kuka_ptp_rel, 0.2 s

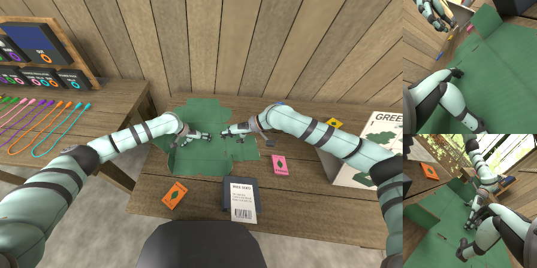R joints 52 59 -49 105 112 -57 -22, 472 -122 91, 3 17 -99, 20 96 17, 29, tips 13 11 91, 13 68 92, 5 37 63. L joints 60 35 -60 82 94 -58 -14, 515 26 -3, 1 -2 -100, -23 97 -2, 81, tips 13 31 88, 18 -110 90, 4 -111 90. Torso joints 222. Base. Head 0 44. Camera 149 0 558, 61 0 -79, 0 -100 0

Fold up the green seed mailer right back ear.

R: PTP_REL {A1 1.68, A2 -2.89, A3 1.44, A4 -11.61, A5 7.63, A6 -5.01, A7 -8.81}
R: GRIP(29.2)
L: PTP_REL {A1 -0.01, A2 0.03, A3 0.00, A4 0.08, A5 -0.04, A6 0.01, A7 0.05}
L: SET_middle({middle_x -0.3, middle_y 1.2, middle_z 0.1})
